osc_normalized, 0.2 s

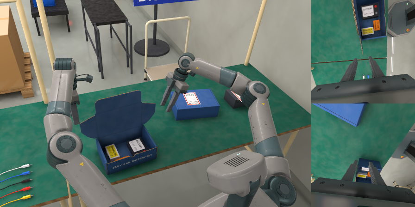R 699 -156 188, 0 36 -93, -100 1 0, 45. L 744 283 252, 0 0 -100, -100 7 0, 45. Base. Camera -181 427 1077, 66 -39 -64, -48 -88 4

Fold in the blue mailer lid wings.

[0.020, 0.011, 0.007, 0.004, 0.001, -0.005, 0.30, 0.001, 0.003, -0.001, 0.000, 0.000, 0.000, 0.30, 0.000, 0.000, 0.000]
